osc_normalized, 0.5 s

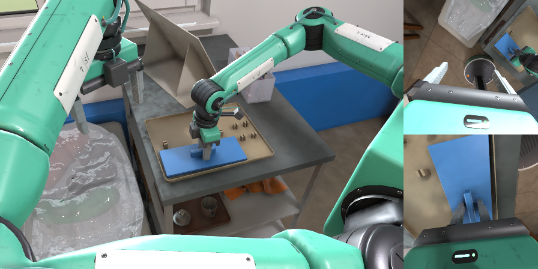R 548 -24 828, 0 0 -100, -87 50 0, 32. L 538 268 1159, 0 0 -100, 0 -100 0, 110. Base. Camera 127 510 1530, 46 -57 -68, -75 -66 5

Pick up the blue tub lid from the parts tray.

[0.001, 0.001, 0.030, 0.000, 0.000, 0.000, 1.00, 0.000, 0.000, 0.000, 0.000, 0.000, 0.000, -1.00, 0.000, 0.000, 0.000]
